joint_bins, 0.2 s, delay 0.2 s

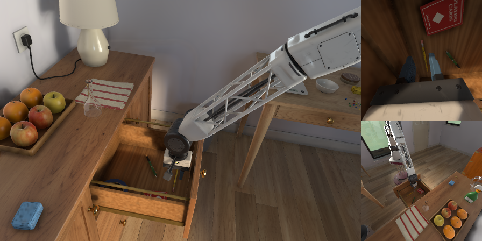R joints -35 33 22 88 0 37 80, 766 515 109, 0 0 -100, 71 71 0, 32. Camera 277 945 874, 59 -51 -62, -59 -80 10

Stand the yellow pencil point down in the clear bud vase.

128 129 129 127 128 127 128 88
